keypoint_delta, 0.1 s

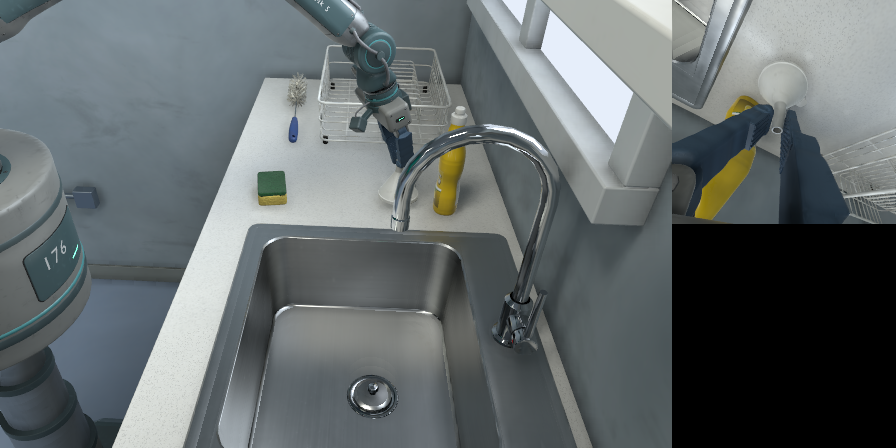R 141 540 973, 32 94 13, -38 0 93, 15. Camera 1554, 1 59 81, 100 -2 0

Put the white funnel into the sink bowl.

R499481495498500505503500495
